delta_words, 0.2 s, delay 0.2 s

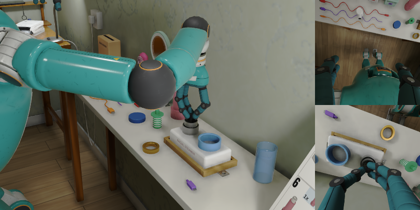R 101 462 950, 1 100 1, -76 0 64, 2, tips 0 -12 145, 12 7 147, -12 7 146. L -338 204 1195, 1 100 0, 61 0 -79, 126, tips 0 75 145, 12 -74 147, -12 -74 147. Camera 572, 0 42 91, 100 -1 0

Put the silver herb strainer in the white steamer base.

R down 18 close 2t500502499i500498499m500498499 L right 0
